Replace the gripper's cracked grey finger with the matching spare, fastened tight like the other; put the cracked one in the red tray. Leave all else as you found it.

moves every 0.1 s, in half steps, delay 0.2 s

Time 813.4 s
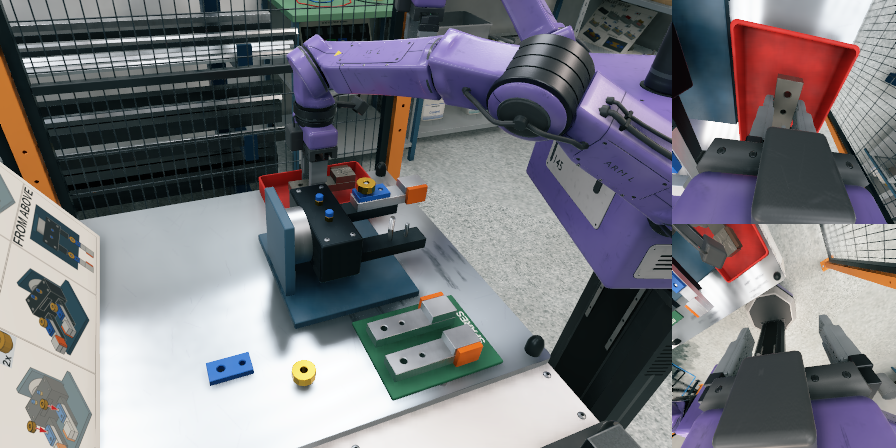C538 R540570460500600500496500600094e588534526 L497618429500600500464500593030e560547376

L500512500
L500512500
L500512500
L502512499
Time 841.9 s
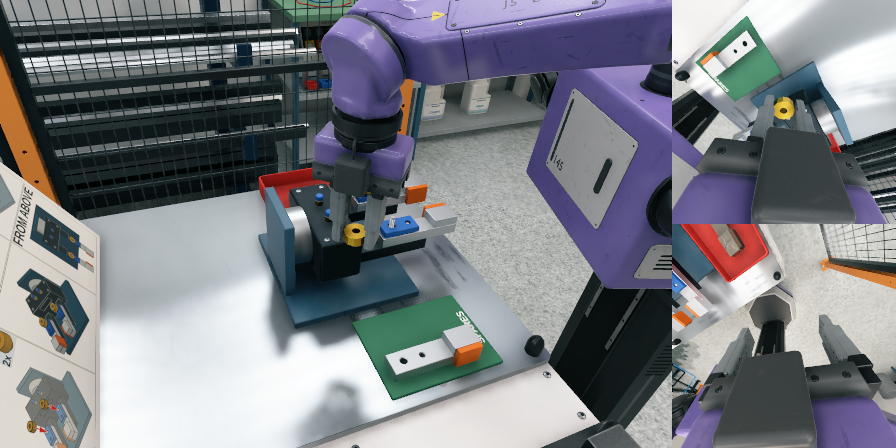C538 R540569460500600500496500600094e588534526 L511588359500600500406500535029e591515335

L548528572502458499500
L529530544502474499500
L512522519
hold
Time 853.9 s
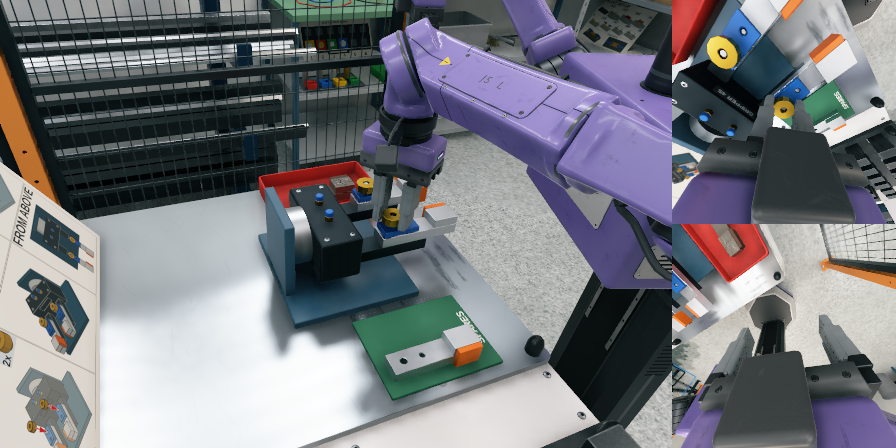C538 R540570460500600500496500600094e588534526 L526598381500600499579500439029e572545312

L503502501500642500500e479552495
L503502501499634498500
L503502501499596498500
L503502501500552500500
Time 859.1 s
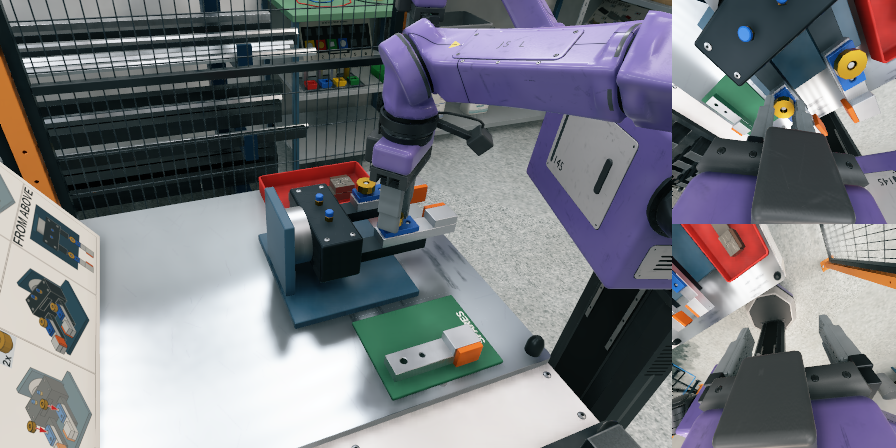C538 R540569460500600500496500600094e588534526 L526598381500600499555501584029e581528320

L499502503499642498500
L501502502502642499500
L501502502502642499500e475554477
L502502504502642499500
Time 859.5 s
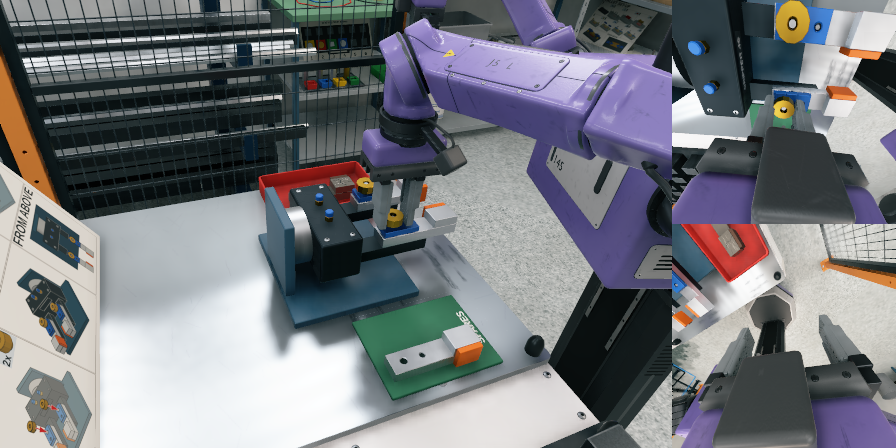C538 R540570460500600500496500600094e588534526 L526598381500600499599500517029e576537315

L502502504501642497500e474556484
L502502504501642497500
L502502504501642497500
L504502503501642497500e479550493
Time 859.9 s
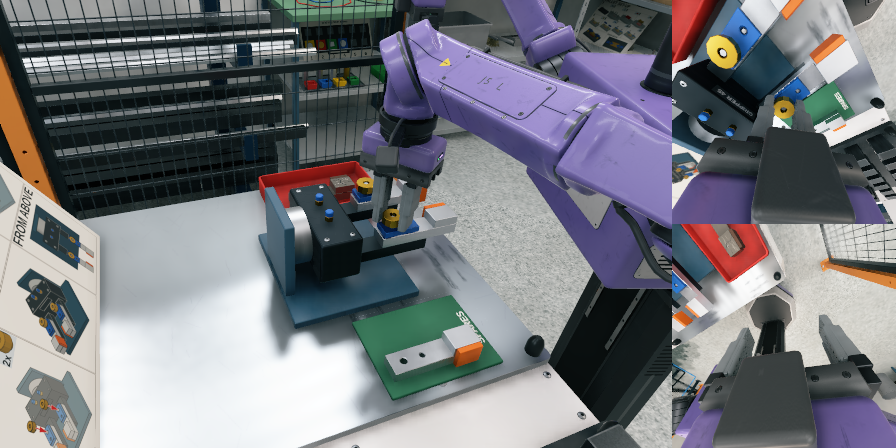C538 R540570460500600500496500600094e588534526 L526598381499600499580500440029e572545311

L504502503499644498500
L503502501499636498500
L503502501499598498500
hold
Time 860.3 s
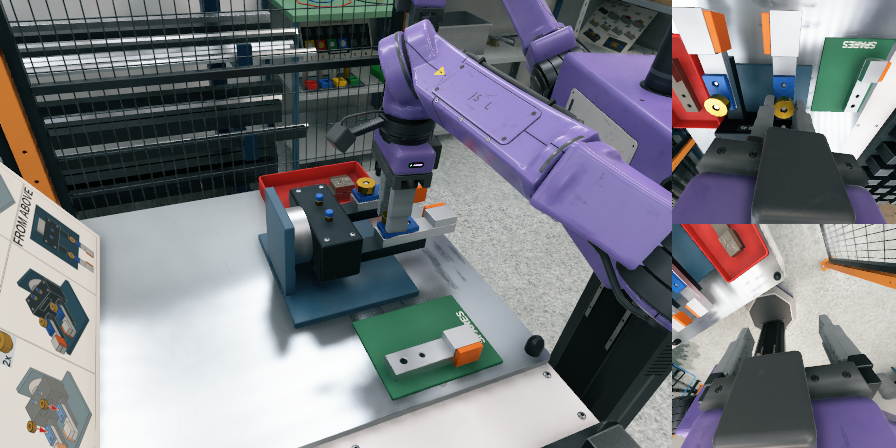C538 R540570460500600500496500600094e588534526 L526598381500600500510500401029e568553310

hold
hold
hold
L503502501500456500510e503492501
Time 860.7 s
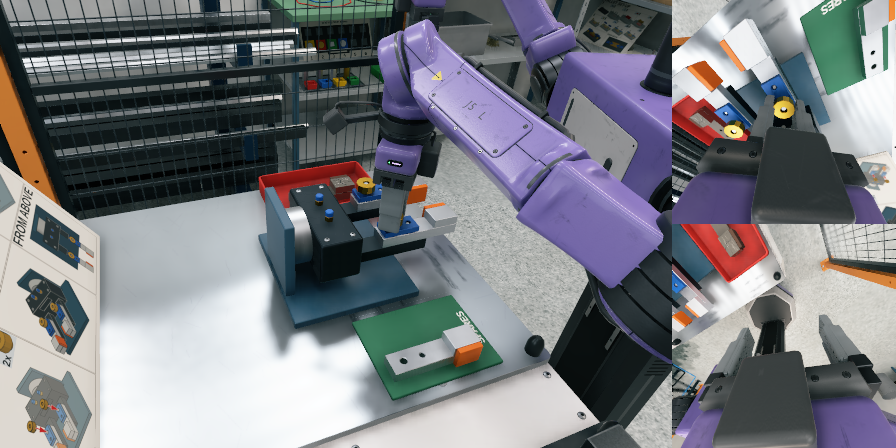C538 R540570460500600500496500600094e588534526 L526598382500600500468500405028e567557310

L503502501500410500500
L503502501500372500500
L502498499500360500500e519454506
L500498500500358500500
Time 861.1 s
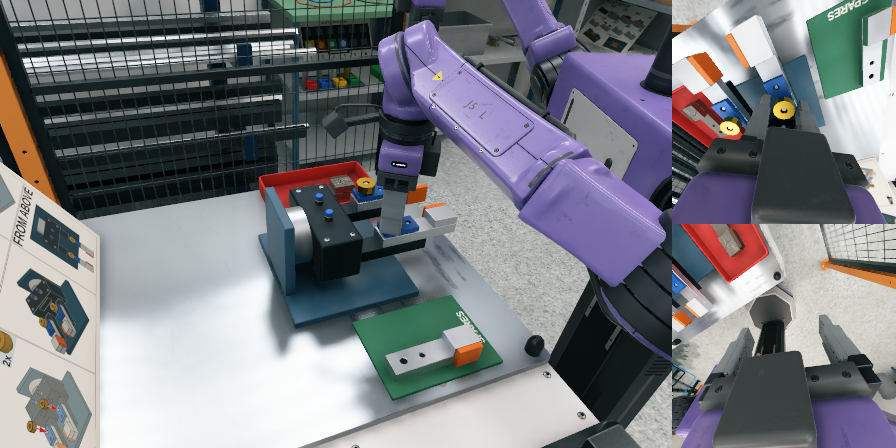C538 R540570460500600500496500600094e588534526 L526599382500600500487500401038e568556310

L500498500500358500500
L500500500500358500500e520452512
L500500500500358500500
L500500500500358500500e521454514
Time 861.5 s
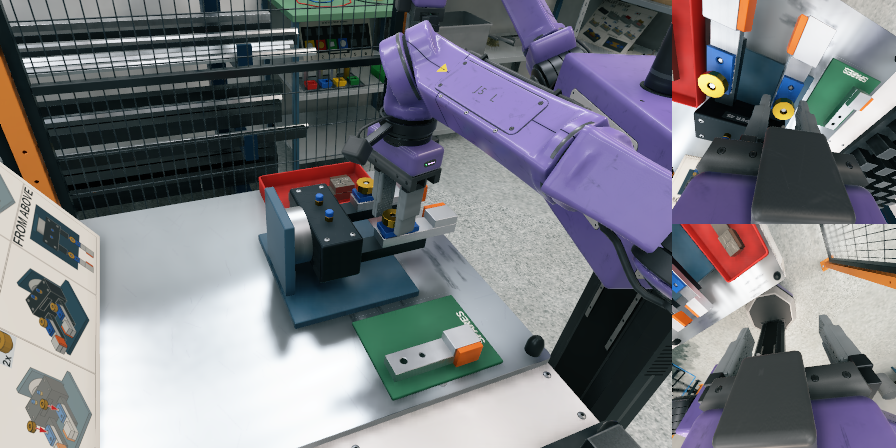C538 R540570460500600500496500600094e588534526 L526599382500600500563500422038e571547311

L500498500500358500500
L500498500500358500500e524452521
L500498500500358500500
L500500500500360500500
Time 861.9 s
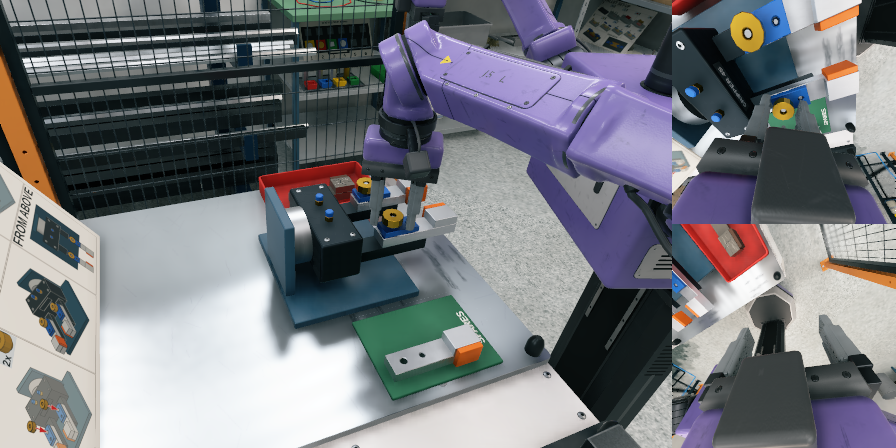C538 R540570460500600500496500600094e588534526 L526599382500600500600500493038e574539314

L500500500500360500500e530450532
L500500500500358500500
L500498500498358501500e531452538
L499498498498358501500
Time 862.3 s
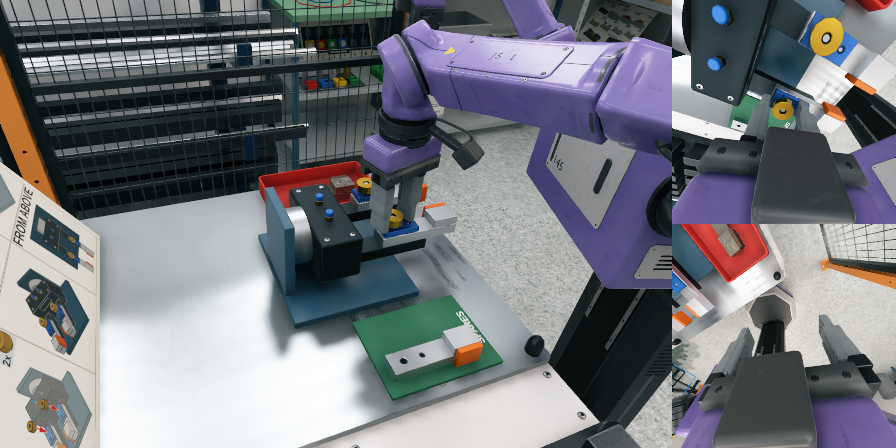C538 R540570460500600500496500600094e588534526 L526599382500600500580500560038e579531318

L500498500498358501500
L500500500501358502500e536452554
L500500500501358502500
L502500499501360502500e534460559
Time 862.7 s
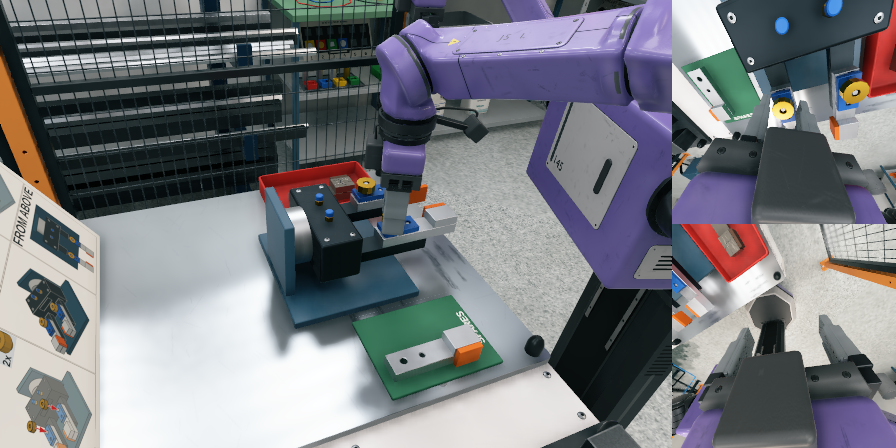C538 R540570460500600500496500600094e588534526 L526599382500600499500501600038e584522326

L502498499500360500500
L500498500500360500500e533468571
L500498500500358500500
L500500500498358501500e533476578
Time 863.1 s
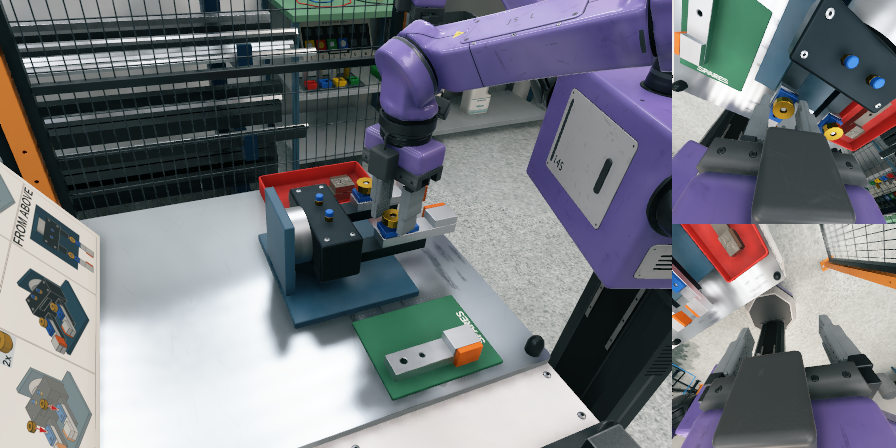C538 R540570460500600500496500600094e588534526 L526599382500600500427500568038e590515336

L499500498499366503500
L499500498501404502500
L499500498501456502483
L500500500500528500500
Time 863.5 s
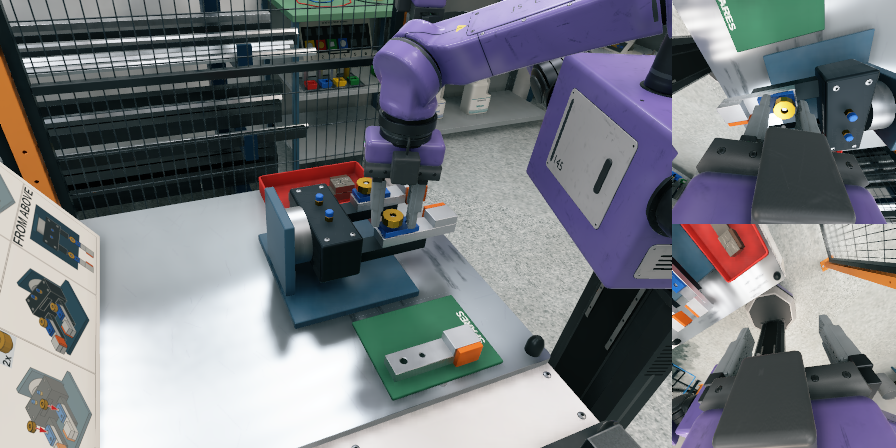C538 R540570460500600500496500600094e588534526 L526599382501600499400501503038e596511349

L500500500499586498500e479510450
L500500500499624498500
L500500500500638500500
L500500500502642499490e465530417
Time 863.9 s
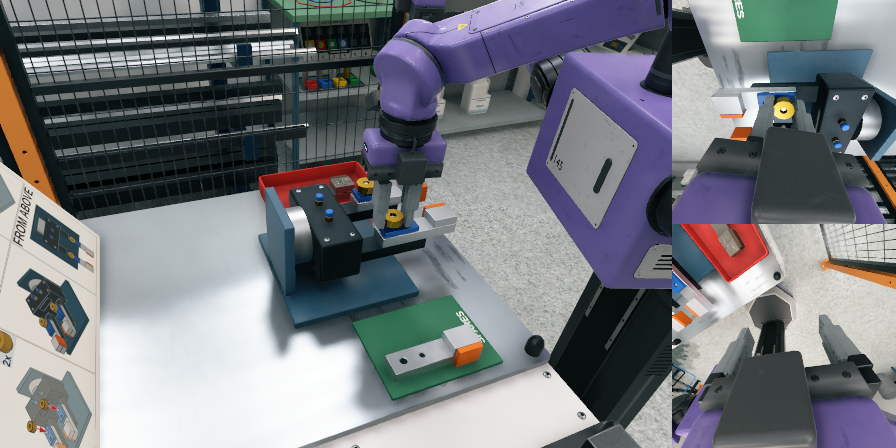C538 R540570460500600500496500600094e588534526 L526599382500600500400500491029e596510350

L500500500501642497500
L500500500501642497500e460542421
L500500500501642497500
L500500500499640498500e462550434
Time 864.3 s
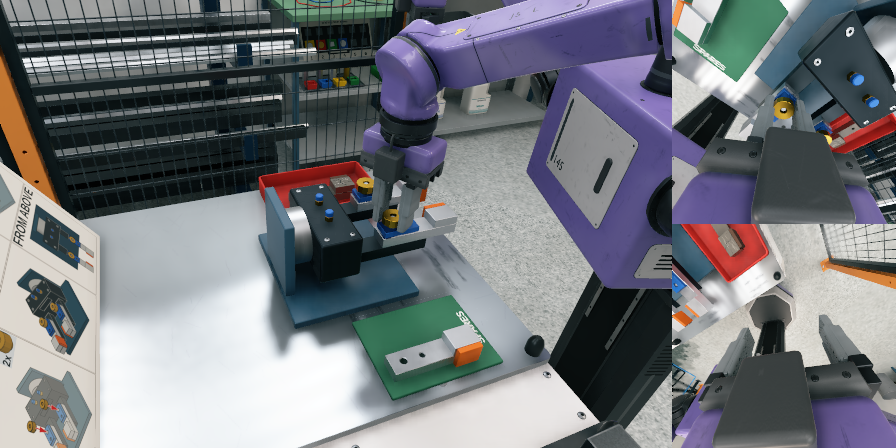C538 R540570460500600500496500600094e588534526 L526599382499600499425500566029e591515337

L500500500499640498500
L501500502500642500500
L501500502500642500500e465552453
L501500502499642498500
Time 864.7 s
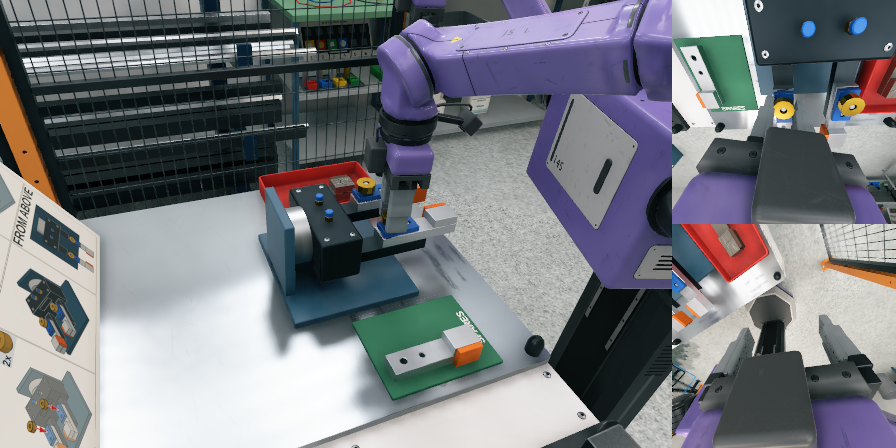C538 R540570460500600500496500600094e588534526 L526599381500600499497501600029e585522326

L501500502499642498500
L501500502499642498500e469554466
L501500502502642499500
L501500502502640499500
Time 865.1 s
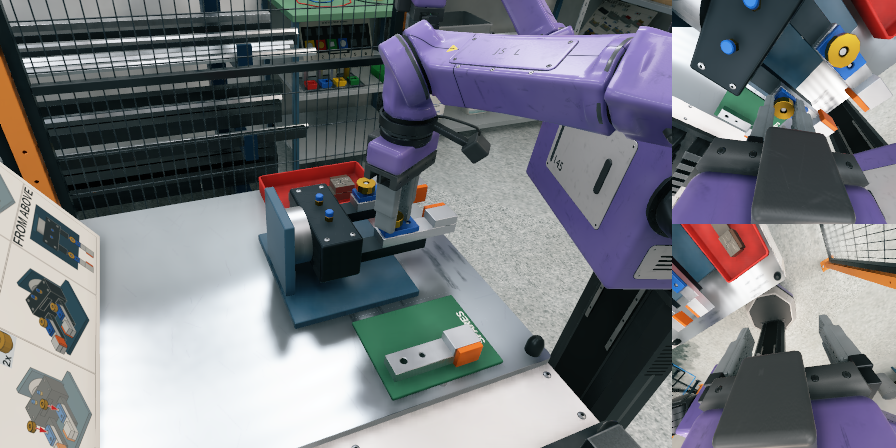C538 R540569460500600500496500600094e588534526 L526599381500600499571501570029e579530318

L501500502502640499500e472554476
L501500502501642497500
L501500502499642498500
L501500502499642498500e475552486
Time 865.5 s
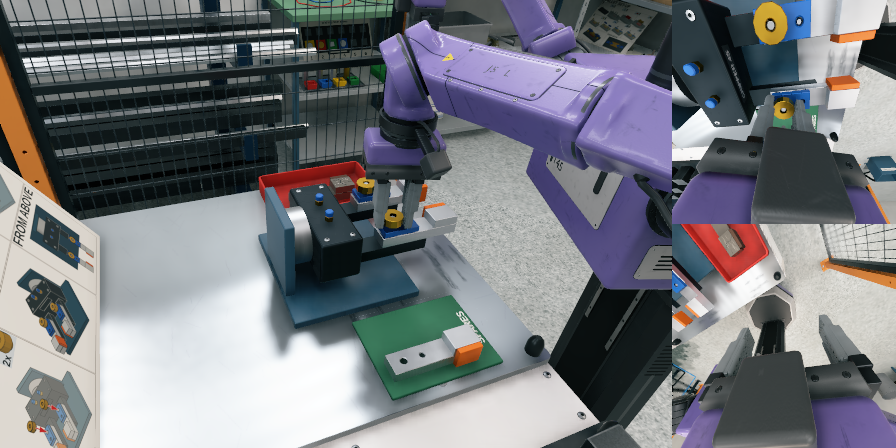C538 R540570460500600500496500600094e588534526 L526599381500600499600500506029e575539314

L501502502499642498500
L501502502499642498500
L501502502501642497500e480550492
L501502502501642497500
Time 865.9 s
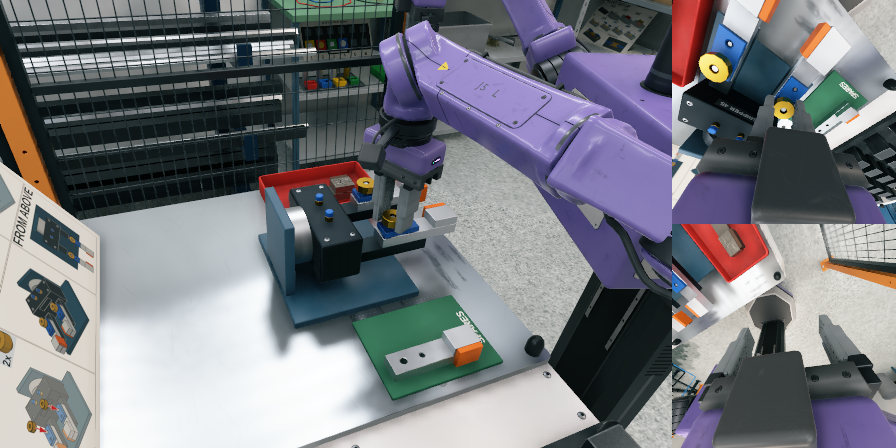C538 R540570460500600500496500600094e588534526 L526599381500600499565500424028e571548311

L501502502499634498500
L501502502500596500500e486536498
L501502502500552500500
hold
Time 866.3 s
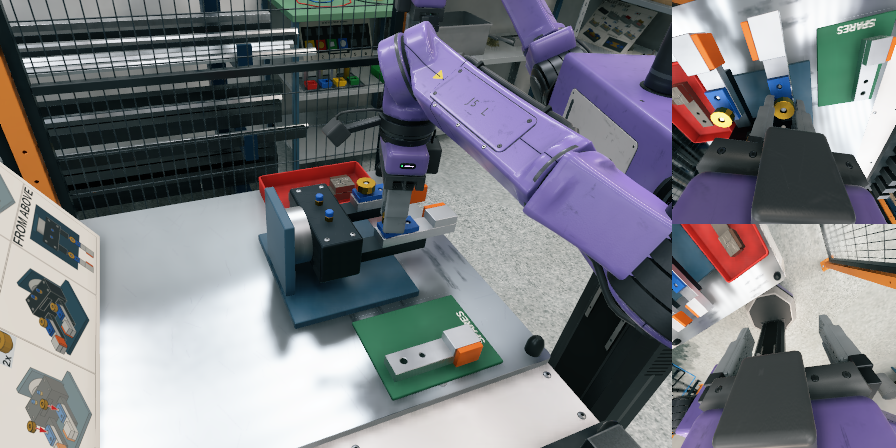C538 R540570460500600500496500600094e588534526 L526599381500600500490500401028e568555310

hold
hold
L503500501500454500510
L503500501500408500500
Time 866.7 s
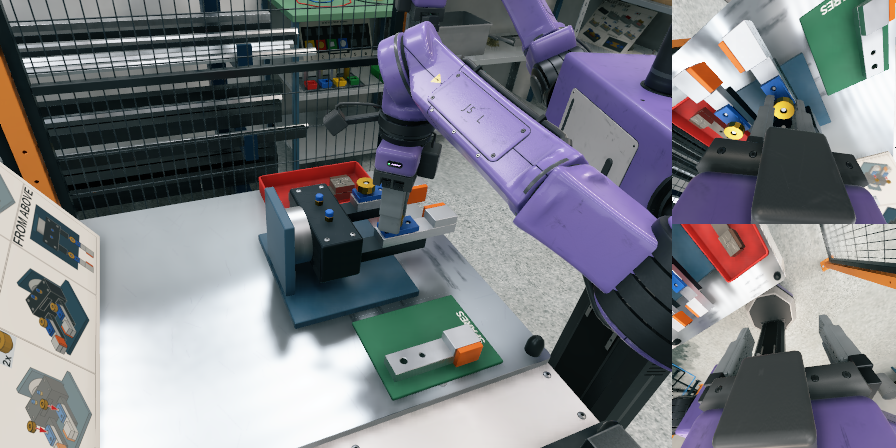C538 R540570460500600500496500600094e588534526 L526599381500600500468500405028e567558310

L500500500500372500500e517458503
L500500500500362500500
L500500500500360500500
L500500500500358500500e521452510
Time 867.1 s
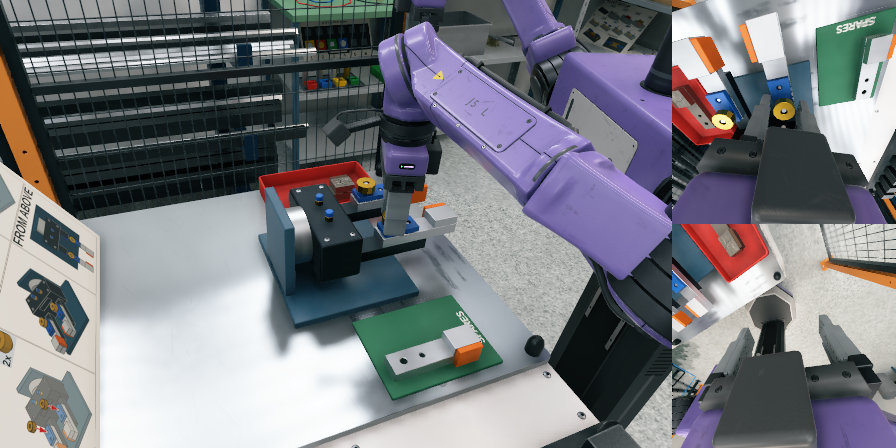C538 R540570460500600500496500600094e588534526 L526599382500600500507500400038e568554310

L500498500500358500500
L500498500500358500500e522454512
L500498500498358501500
L500500500498358501500e522452518
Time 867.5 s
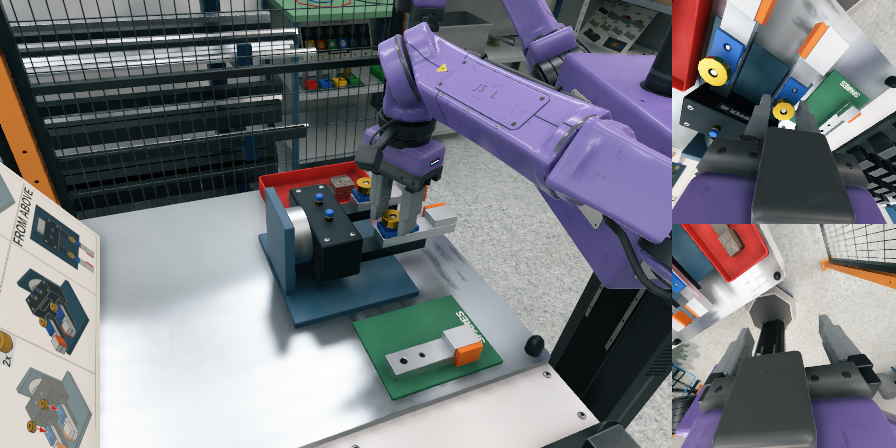C538 R540570460500600500496500600094e588534526 L526599382500600500570500429038e572546311

L500500500500358500500
L500498500501358502500
L500498500501360502500e527450527
L500498500500360500500
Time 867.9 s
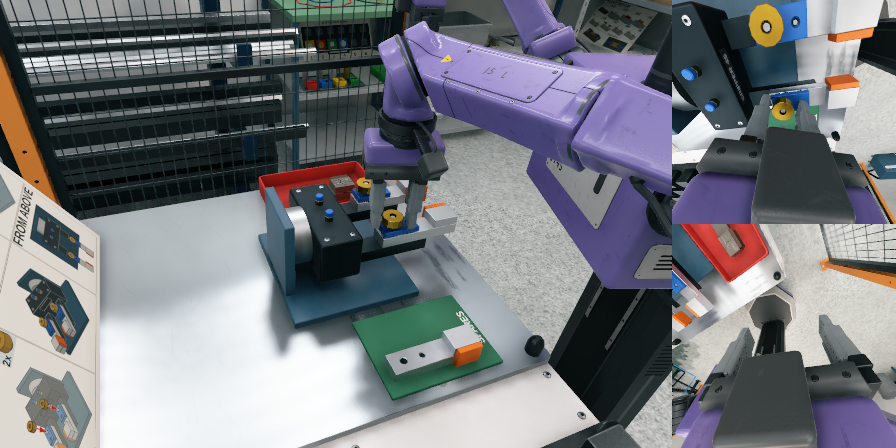C538 R540570460500600500496500600094e588534526 L526599382500600500599500514038e575538315

L500500500500358500500e527452536
L500500500500358500500
L500500500500358500500e532452545
L502498499500358500500
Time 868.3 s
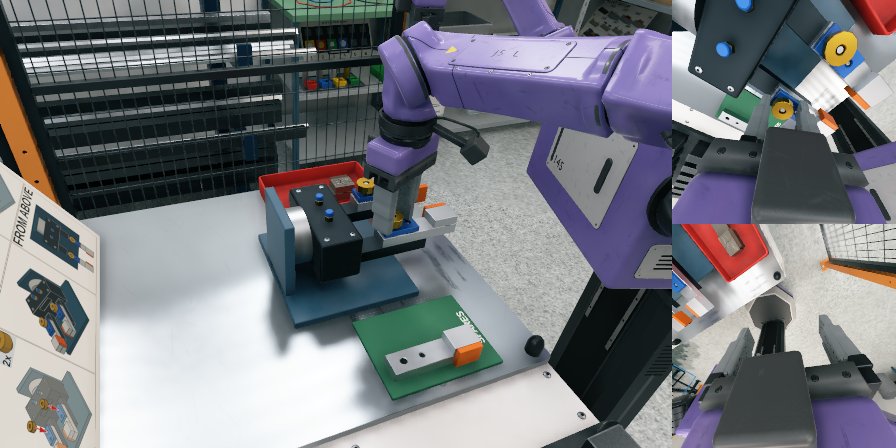C538 R540570460500600500496500600094e588534526 L526599382500600500558500581038e580529320

L501498497500358500500e533454553
L499498498500358500500
L500500500500360500500e534458563
L500500500498360501500
